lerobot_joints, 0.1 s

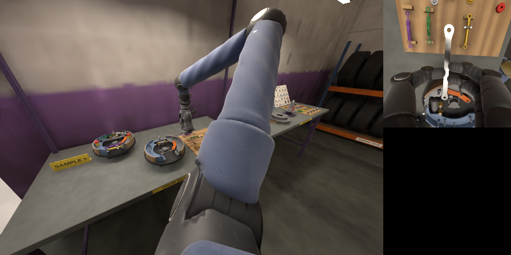R joints 22 132 -52 109 -55 28 -43, 311 -870 127, 0 -1 -100, -70 72 0, 4, tips 0 -15 159, 15 11 160, -15 11 161. Torso joints 599. Base. Head -76 27. Camera 73 -98 577, 22 -86 -46, -97 -24 0
{"j1.pos": 21.7, "j2.pos": 132.1, "j3.pos": -52.3, "j4.pos": 108.9, "j5.pos": -55.1, "j6.pos": 28.1, "j7.pos": -43.1, "grip.pos": 2, "thumb_x.pos": 0.0, "thumb_y.pos": -14.9, "thumb_z.pos": 158.9, "index_x.pos": 15.2, "index_y.pos": 11.2, "index_z.pos": 160.4, "middle_x.pos": -15.2, "middle_y.pos": 11.1, "middle_z.pos": 160.8, "t1.pos": 599.2, "forward.pos": 0.0, "left.pos": 0.0, "turn_left.pos": 0.0, "pan.pos": -75.9, "tilt.pos": 26.8}

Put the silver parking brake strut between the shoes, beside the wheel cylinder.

{"j1.pos": 19.6, "j2.pos": 130.8, "j3.pos": -45.4, "j4.pos": 111.7, "j5.pos": -57.1, "j6.pos": 27.8, "j7.pos": -37.2, "grip.pos": 0, "thumb_x.pos": 0.0, "thumb_y.pos": -8.0, "thumb_z.pos": 154.8, "index_x.pos": 15.2, "index_y.pos": 5.3, "index_z.pos": 157.4, "middle_x.pos": -15.2, "middle_y.pos": 5.2, "middle_z.pos": 157.8, "t1.pos": 599.1, "forward.pos": 0.1, "left.pos": 0.0, "turn_left.pos": 0.0, "pan.pos": -75.9, "tilt.pos": 26.8}
